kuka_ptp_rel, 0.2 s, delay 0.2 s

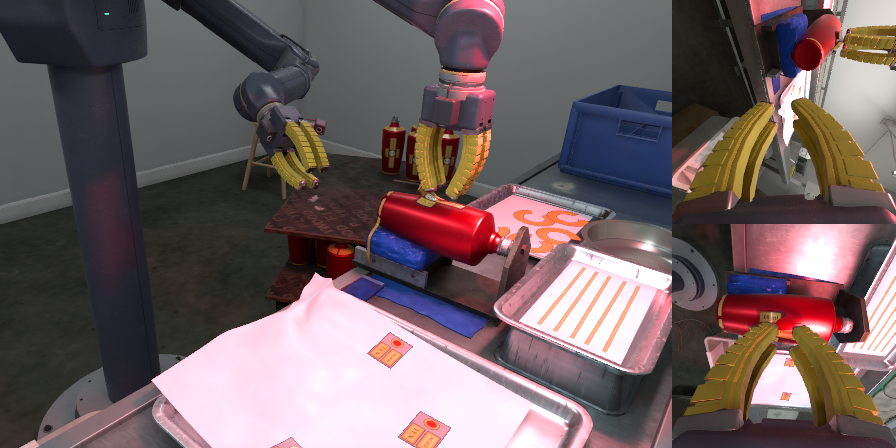R joints 97 -10 131 48 -102 -79 114, 775 -315 174, -1 0 -100, 87 -49 0, 17. L joints 56 12 -92 107 18 -63 2, 546 -198 132, 61 -65 -45, 41 -22 88, 21. Camera 702 -1077 449, -11 90 -42, 99 14 4

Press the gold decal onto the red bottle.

R: PTP_REL {A1 -0.20, A2 -1.30, A3 -1.77, A4 2.09, A5 2.18, A6 0.63, A7 -1.78}
R: GRIP(16.0)
L: GRIP(20.0)
